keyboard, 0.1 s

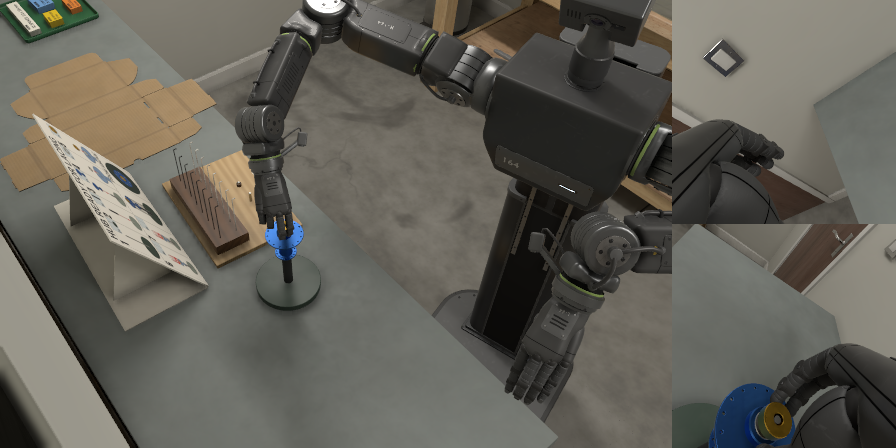R -100 959 820, -1 100 2, 26 2 -97, 29, tips 13 18 104, 20 60 105, 5 60 105, -8 34 54, -18 33 49. L 271 807 441, 0 100 0, 59 0 80, 81, tips 13 10 103, 18 -89 104, 3 -90 105, -11 -90 102, -24 -88 86. Base. Camera 1155, 0 76 65, 100 0 0

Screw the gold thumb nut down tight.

R> s1 q6
